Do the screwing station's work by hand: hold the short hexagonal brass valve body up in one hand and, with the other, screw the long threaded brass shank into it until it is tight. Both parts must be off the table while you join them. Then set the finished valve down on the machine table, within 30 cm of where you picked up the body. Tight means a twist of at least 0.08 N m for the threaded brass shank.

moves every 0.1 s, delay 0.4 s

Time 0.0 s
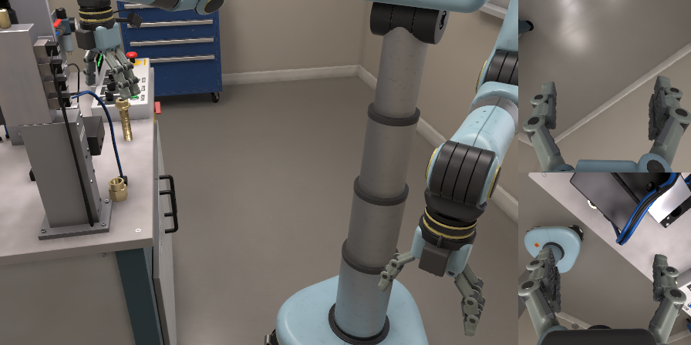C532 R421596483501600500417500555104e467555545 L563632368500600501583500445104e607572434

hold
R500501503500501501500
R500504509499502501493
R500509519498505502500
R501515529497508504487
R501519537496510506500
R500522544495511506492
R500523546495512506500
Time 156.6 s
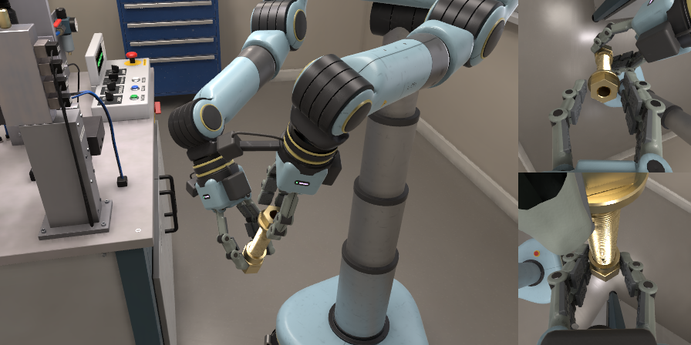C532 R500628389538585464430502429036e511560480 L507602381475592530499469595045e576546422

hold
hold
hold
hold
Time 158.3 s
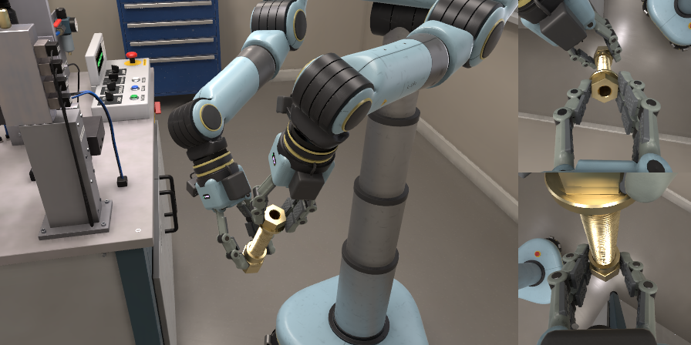C532 R500628389539585464430502429036e510560480 L507602381475592529597525502032e576546422

L500499501487550516500
L500499501487550516500
L501499501488550516500
L501499502488550516500
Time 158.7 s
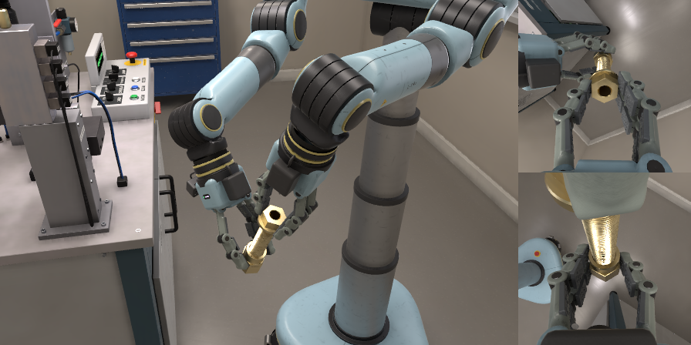C532 R500628389539585464430502429036e511560480 L507602381476592529563538433032e576546422

L501499502488550516500
L500499502488550515500
L500500502488550515500
L501500502488550515500
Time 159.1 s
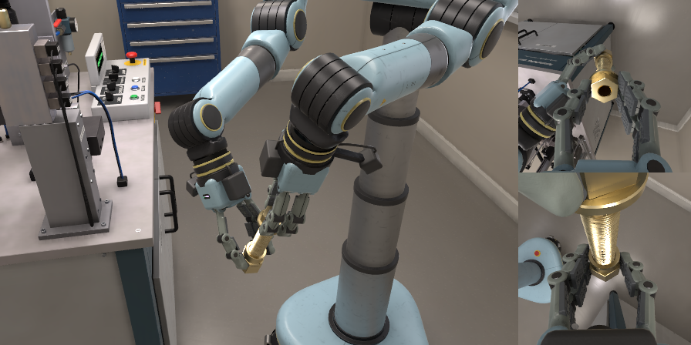C532 R500628389538585464430502429036e510560480 L507602381475593529491527404032e576547422

L501499502488550515500
L502499502488550515500
L501500501488551515500
L501500501488550515500
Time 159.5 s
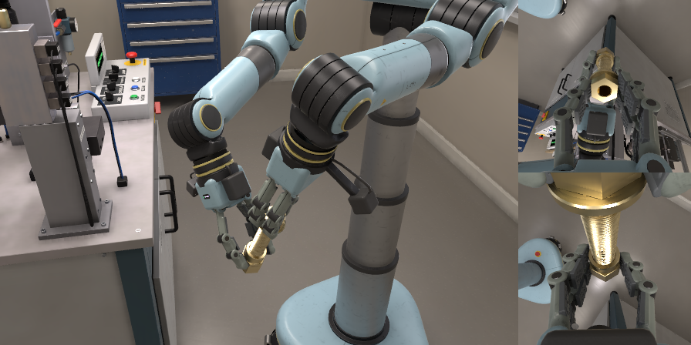C532 R500628389539585464430502429036e510560480 L507602381475593528424499435032e576547423

L501499501488546514500
L501499502492529509500
L501499502498511503500
hold
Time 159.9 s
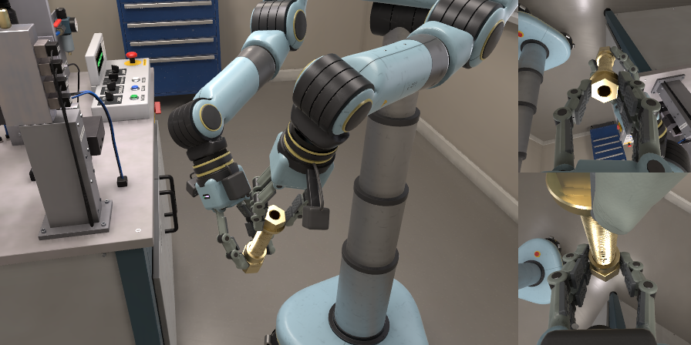C532 R500628389539585464430502429036e510560480 L507602381475592529404472506032e576546422

hold
L501500501500500500513
hold
hold
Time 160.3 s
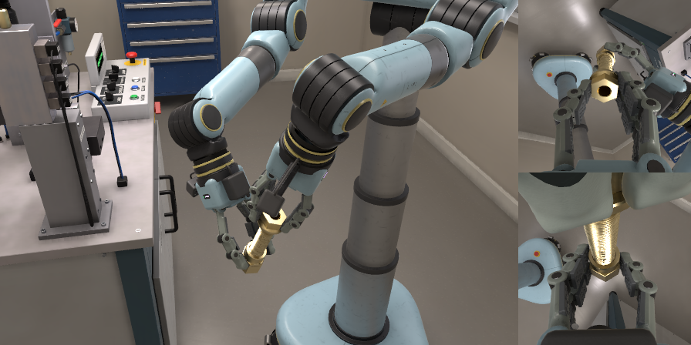C532 R500628389539585464430502429036e511560480 L507602381475592529416464541032e576546422

hold
L500499500501497498500
L500499500506480493500
L500499501511461488500
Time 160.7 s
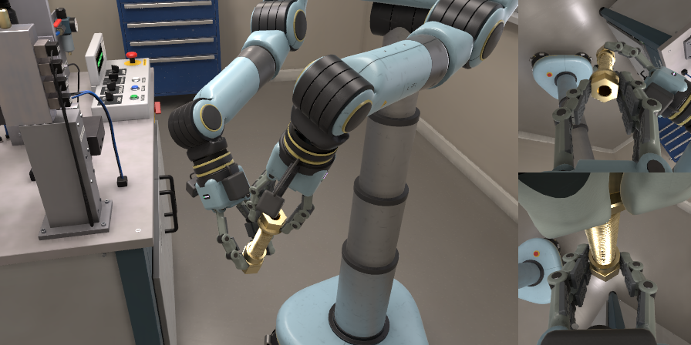C532 R500628389538585464430502429036e511560480 L507602381475592529416464541044e576547422

L501499501512452485500
L501499501513450484500
L501499501513450484500
L501499500513451484500
